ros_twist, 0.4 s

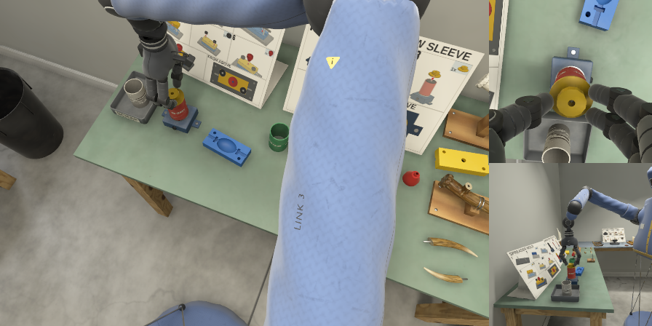R 766 149 145, -1 1 -100, -99 12 1, 39, tips 0 -31 176, 15 30 178, -15 30 178. Base. Camera 285 -169 901, 38 10 -92, 21 -98 -2

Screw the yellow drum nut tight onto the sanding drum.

twist: {linear: {x: 0.000, y: 0.002, z: -0.005}, angular: {x: 0.01, y: 0.00, z: 1.96}}
gripper: {position: 0.039}
thumb: {thumb_x: 0.000, thumb_y: 0.000, thumb_z: 0.000}
index: {index_x: 0.000, index_y: 0.000, index_z: 0.000}
middle: {middle_x: 0.000, middle_y: 0.000, middle_z: 0.000}
cmd_vel: {linear: {x: 0.000, y: 0.000}, angular: {z: 0.000}}
